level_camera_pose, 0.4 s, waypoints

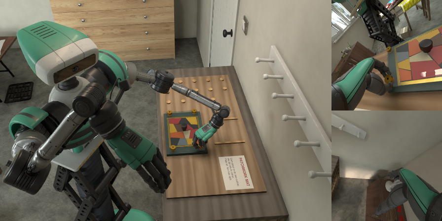R -72 629 498, 0 100 0, 89 0 -45, 96, tips 15 -12 123, 21 106 124, 4 106 125, -13 107 122, -28 104 102. L 131 1257 1160, -4 100 -3, 92 5 39, 20, tips 15 -28 124, 24 -63 125, 6 -63 125, -10 -41 57, -21 -40 52. Base. Camera 1319, -2 66 75, 100 4 0
R482657374500600500589500455096t500500500i500500500m500500500r500500500l500500500 L533814540496600497592505539020t500500500i500500500m500500500r500500500l500500500 B500500500

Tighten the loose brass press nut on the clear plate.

L533814540496600502595505469005t500486496i498508498m500504499r499499499
